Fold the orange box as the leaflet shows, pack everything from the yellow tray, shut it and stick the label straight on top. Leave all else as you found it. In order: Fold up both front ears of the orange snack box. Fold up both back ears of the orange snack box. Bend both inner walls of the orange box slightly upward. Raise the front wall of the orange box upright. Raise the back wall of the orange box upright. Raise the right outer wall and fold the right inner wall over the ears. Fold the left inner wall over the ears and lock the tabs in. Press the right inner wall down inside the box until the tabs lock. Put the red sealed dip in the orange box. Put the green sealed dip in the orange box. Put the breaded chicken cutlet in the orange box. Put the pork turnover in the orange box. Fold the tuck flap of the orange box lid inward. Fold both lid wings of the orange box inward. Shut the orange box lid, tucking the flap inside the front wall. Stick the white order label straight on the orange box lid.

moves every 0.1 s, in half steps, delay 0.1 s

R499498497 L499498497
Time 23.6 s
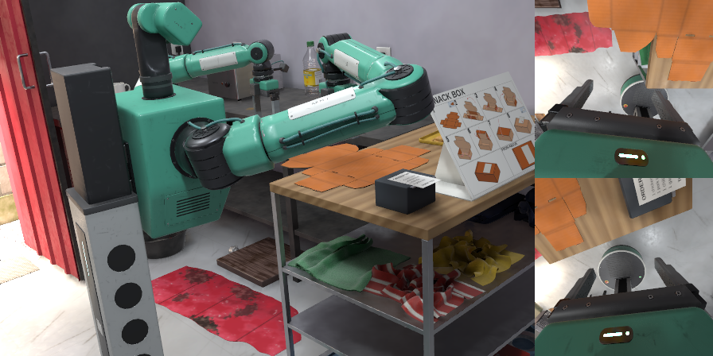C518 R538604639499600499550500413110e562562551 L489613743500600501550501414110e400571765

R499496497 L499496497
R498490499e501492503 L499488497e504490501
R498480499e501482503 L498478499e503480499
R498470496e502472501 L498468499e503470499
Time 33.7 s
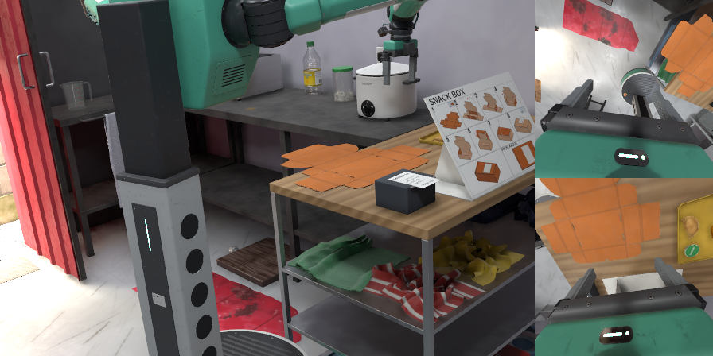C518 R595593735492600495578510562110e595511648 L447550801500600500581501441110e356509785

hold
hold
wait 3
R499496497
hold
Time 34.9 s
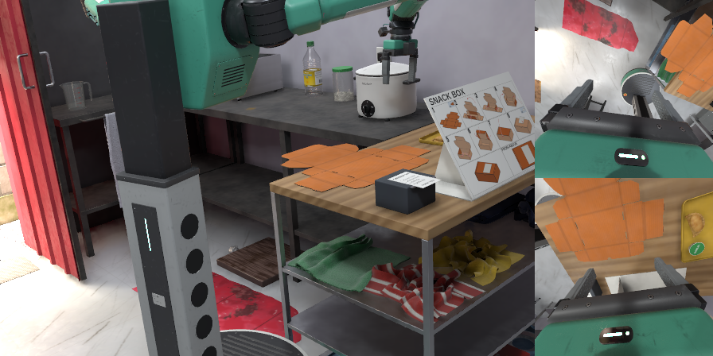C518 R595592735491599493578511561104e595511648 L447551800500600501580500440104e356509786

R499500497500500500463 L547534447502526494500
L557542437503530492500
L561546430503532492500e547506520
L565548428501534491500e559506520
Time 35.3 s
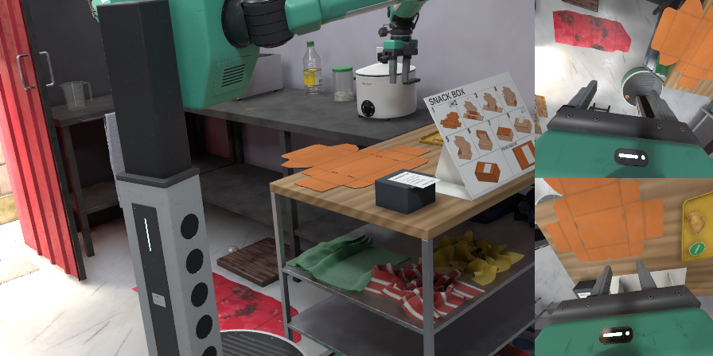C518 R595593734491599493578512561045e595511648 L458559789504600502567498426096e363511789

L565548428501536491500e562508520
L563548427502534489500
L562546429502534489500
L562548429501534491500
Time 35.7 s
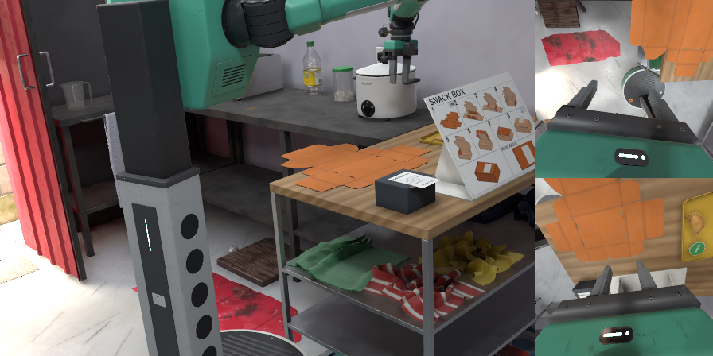C518 R595593734491599493578512561045e595511648 L473570774511599501546496411096e376513793

R498502499 L563548427501534491500
R505524496e499510512 L563548427502534489500e582524507
R513552494e499522516 L564548430502534489500e587524503
R521578495e499540519 L564548430503536492500e589528500
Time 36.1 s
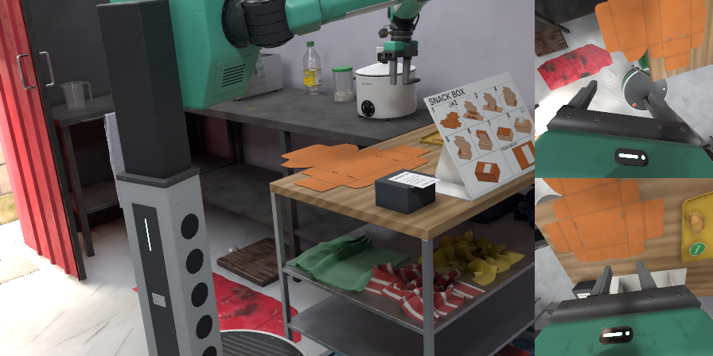C518 R595595734491599493578512561045e595511649 L487581759518598499521496402096e393518796

R524596492e498554521 L564546430503534492500e588534499
R526602493e497560527 L562548429502534489500e585534492
R526604493 L561548428502534489500
R524602492 L561546428502534489500
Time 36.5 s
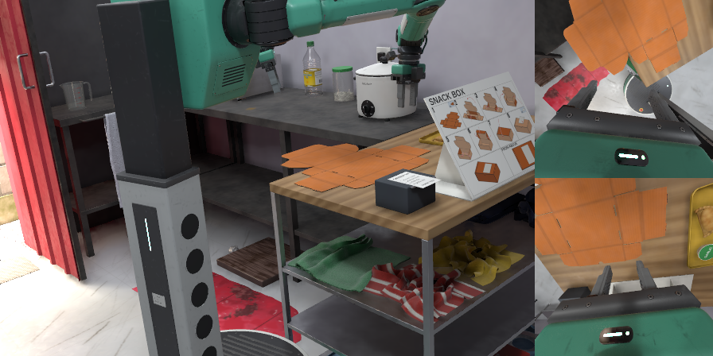C518 R601615733491599493578512561045e594521652 L502592744523597496494497400096e412524795

R524602492e487566530 L562546429501534491500
R523596494e483562532 L562548429501534491500
R522584493e483562532 L561548430502534489500
R516564494 L561546428502534489500
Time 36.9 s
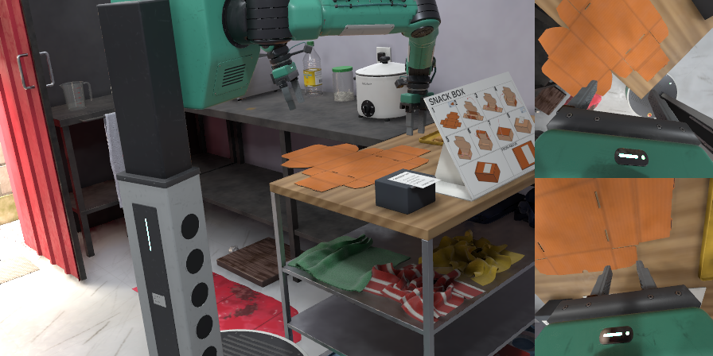C518 R607637732490599493578512561045e592535657 L517603729527596491469500405096e431532791

R509542497 L561546428502534489500
R503518499 L560546429502534489500e573532455
R498502499 L560548429501534491500
L558550431501534491500
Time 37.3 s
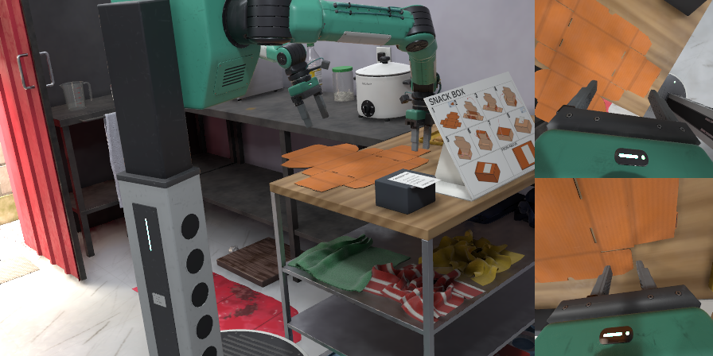C518 R610648731491599493578512561045e590543660 L531614714530594485445504417096e447540782

L557554432502534489500
L554560437502532489500
L547568445503526492500
L536574454501516496500e540546445
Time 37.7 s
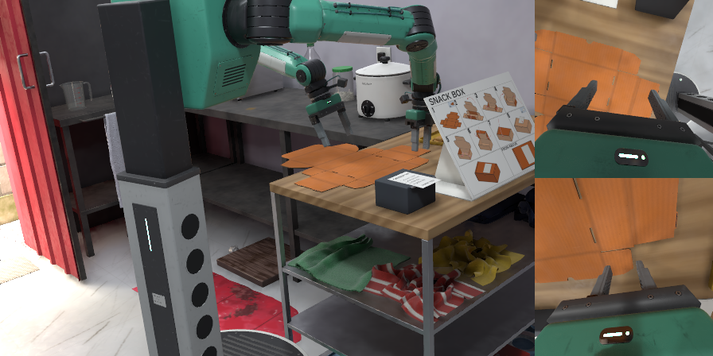C518 R610648731491599493578511561045e590542660 L544626699531593479426509433096e461549770

L527576463e530546448
L519566475
L510550485
L502526494
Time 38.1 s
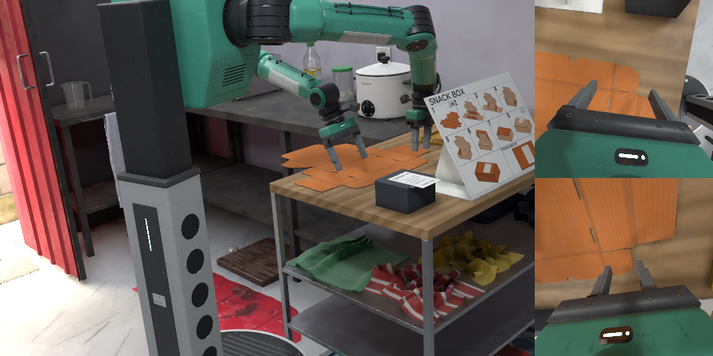C518 R610648731491599493578511561045e590542660 L552642690531592477421511439096e468559759

L498506499
hold
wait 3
R496496499 L496496499
hold
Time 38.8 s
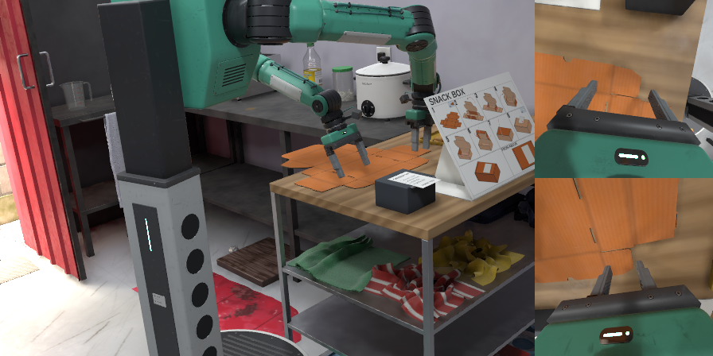C518 R610648731491599493578511561045e590542660 L552646690531592477422511439096e468562757

L496496499
hold
hold
R500516500501498498500 L504518498
R500534500502498497500 L511536495499500502500
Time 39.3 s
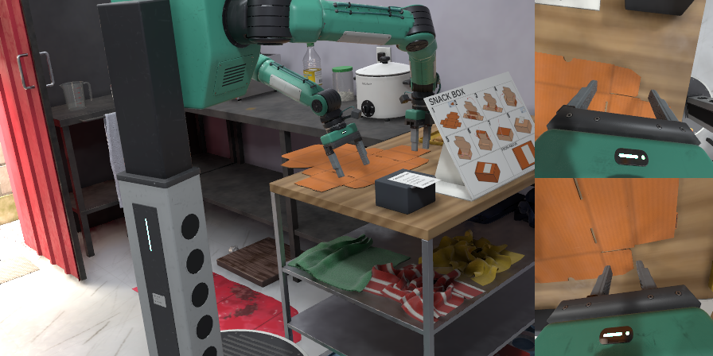C518 R609648731491599493578511561045e590542660 L552645690531592477422511439096e468561758

R497536501 L509536494
R497526501 L504526498
R494520498 L500522500
R495516497 L499518502
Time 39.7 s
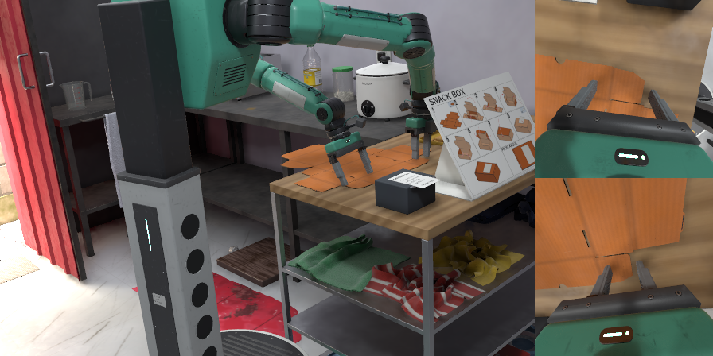C518 R610655732492599494578510562045e588547662 L554653689530592476421510439096e469566754

R495512497 L499512502
hold
hold
R493506493 L501506506
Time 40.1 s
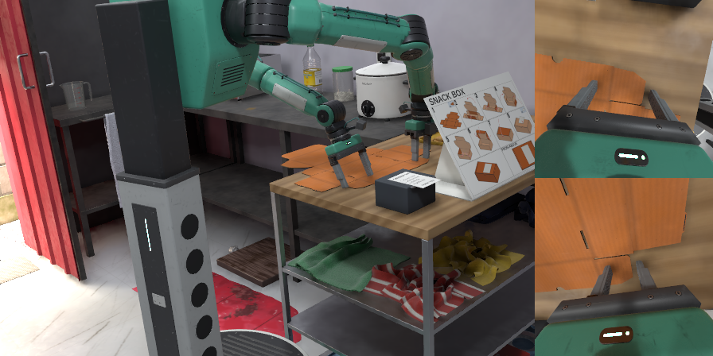C518 R610656732493600495578508562045e588549662 L554654689529592475421508439096e469567753

R488500489 L504500512
R483498486e504492498 L509498516
R480498484 L510498517e506492499
R483496489 L508496510
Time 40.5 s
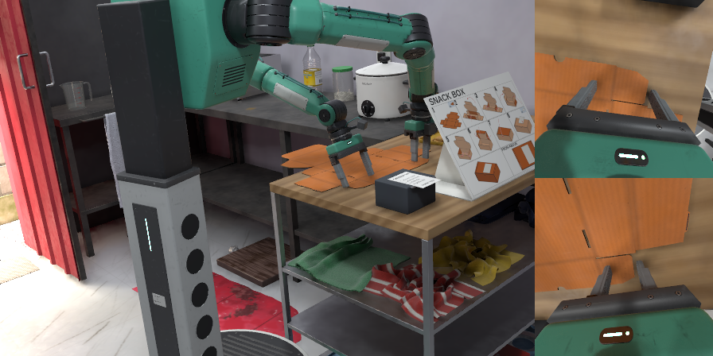C518 R609656731493600495578509562046e589547660 L555654690529592475421508439097e469567753

R490494493 L506492506
R490488493494500506500 L503486507504500493500
R490482493491500511500 L503478507508498488500
R489482495486500517500 L502474508515498481500
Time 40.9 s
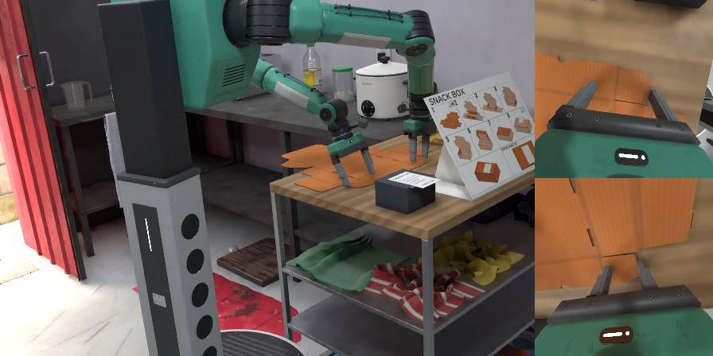C518 R608655730492599494578510562047e589545660 L556653691530592476421509439097e469566753

R487482494482500524500 L503472507519500475500
R485482490478500529500 L506472509522500471500
R482480488477500530500 L510470514523500470500
R472474481478500529500 L518464519522500471500
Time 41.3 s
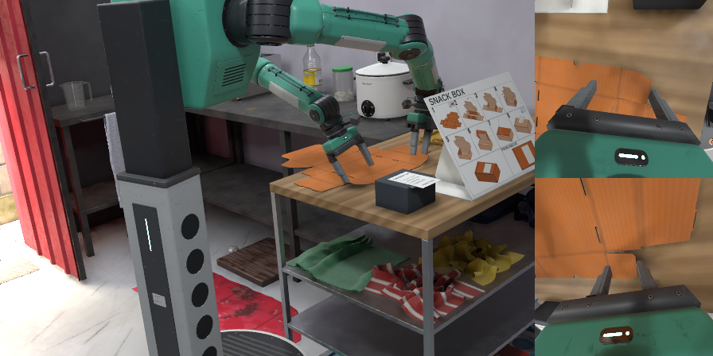C518 R607651729478596483576528559047e586549666 L556648691543589486424528441098e469563756

R460472473482500524500 L525462527518498476500e503488507
R446480466486498517500 L528466531514498483500
R433490460e524480468 L523478530
R416504453 L508490524508498491500
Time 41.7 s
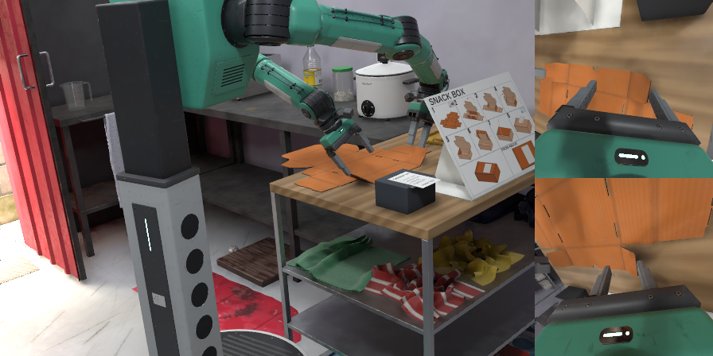C518 R604642727466590474572543555047e585548668 L558639692555584494428543445098e469560758

R402516449492498512500 L488496518508498491500
R395526449490498515500 L475496512509498489500
R404528457488498514500e506512480 L474494507508498488500
R422504462489498517500e503502488 L484494506509500487500
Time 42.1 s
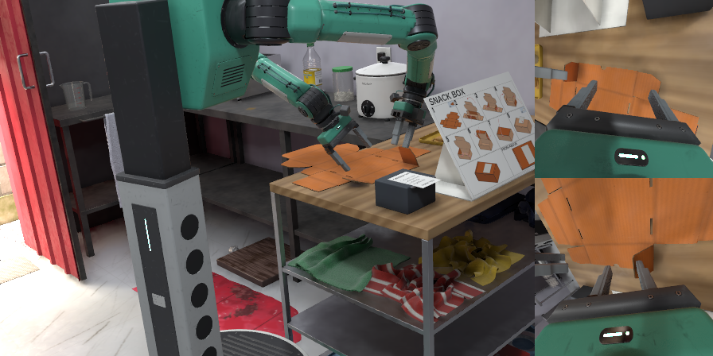C518 R587641717463588471569547554045e591543656 L556638695558581498431548446096e466560761

R429498459488500518500 L494498508514500483500
R444510462484500520500 L508510510516500480500
R463522473484500520500 L517520511516500480500
R478526486488500518500 L515524513513500485500
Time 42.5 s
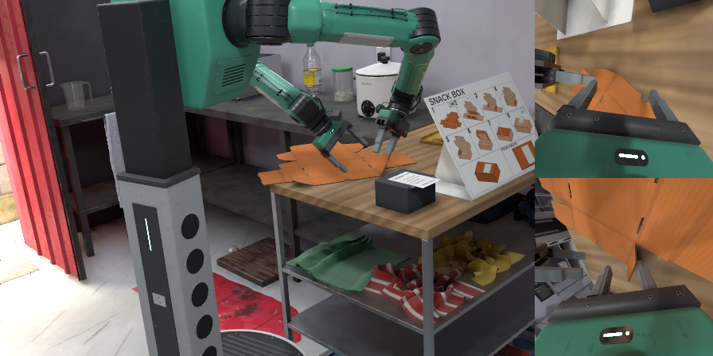C518 R573643709453579462563561549045e592545654 L555638697568574505438561451096e464564761

R487522494492500512500 L508522510508500488500
R492516497496500507500 L501514506506500492500
R493508496498500503500 L497508501503500495500
R497496498 L497496498e506494499
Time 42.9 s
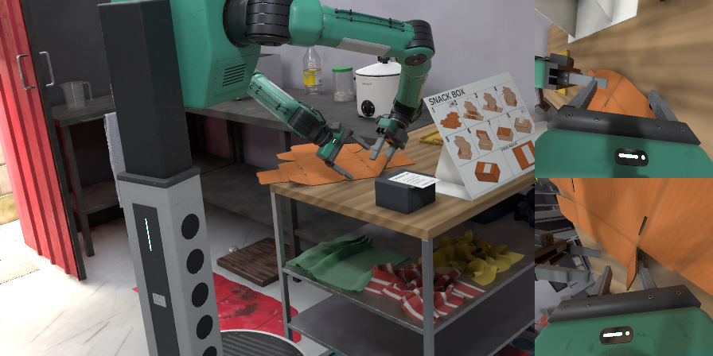C518 R570649707445571457556570544045e589552657 L558643699574566511444570456096e462570758

R502482501502500497500 L495484497498500503500
R506460506507500490500e514464486 L493464496493500510500
R508442513511500483500e521444480 L486446496489500517500
R504440529517500478500e517442485 L468444505486498524500
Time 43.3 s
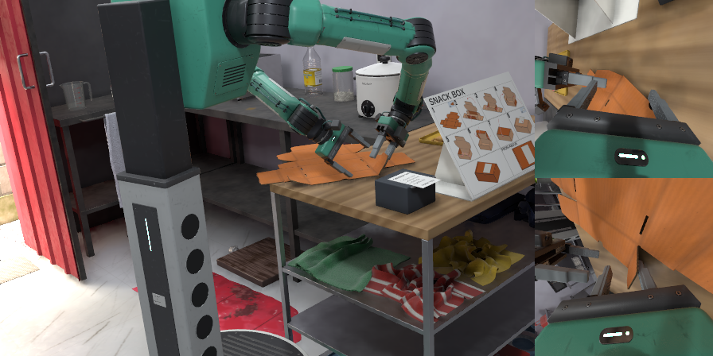C518 R571645707447574458558568546045e591548655 L557640698572568509442568455096e464566760

R499448552519500475500 L448454516485496529500
R491470581519500475500 L428476529489494531500
R487492602518500476500 L408500540494492534500
R489508610518500476500e470500576 L398516540498492535500e470470538
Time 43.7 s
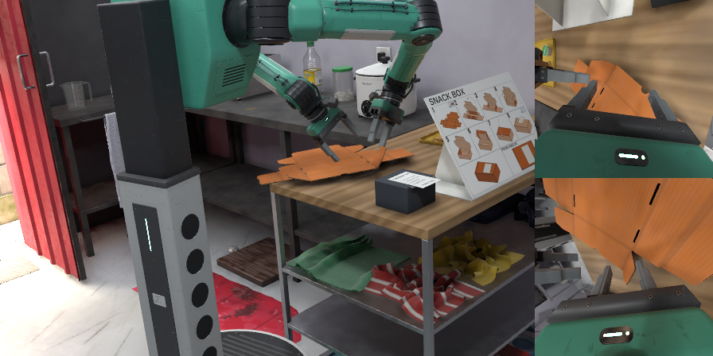C518 R571635718461587469568550554045e593538656 L547630701557582504432550447096e462554768

R492516608517500478500e464504579 L396526536499492533500e472478532
R494518606517500478500 L397528535501492534500
R491522603517500478500 L397532535501494534500
R486532596516500480500 L407542539501494534500
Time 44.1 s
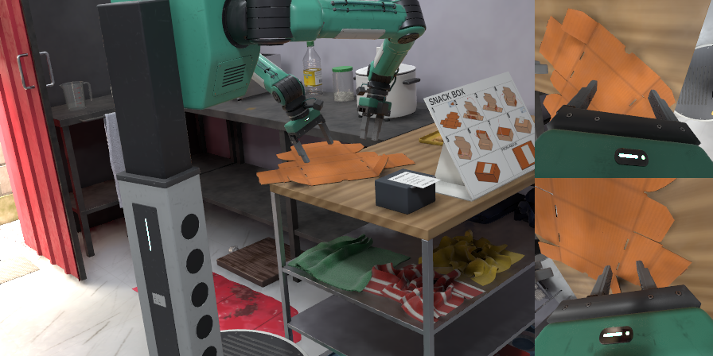C518 R569638742476595481575530559045e585538671 L526635709534594505425531442096e455549775

R481542586516500480500 L420550540500494532500
R479544563514500483500e454528554 L442548536499496526500
R480538540508500488500e461522541 L462540528499498519500
R488520518504500493500 L481522514
